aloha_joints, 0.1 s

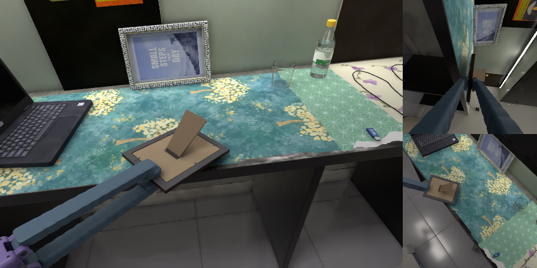R joints -55 79 86 -74 88 77, 709 282 51, 64 -76 -11, 5 -10 99, 13. Torso joints 271. Camera 309 185 481, 78 -6 -63, -12 -99 -5
[-0.961, 1.383, 1.496, -1.295, 1.532, 1.340, 0.07, 0.271]

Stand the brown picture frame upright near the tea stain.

[-0.913, 1.264, 1.540, -1.240, 1.451, 1.287, 0.00, 0.271]
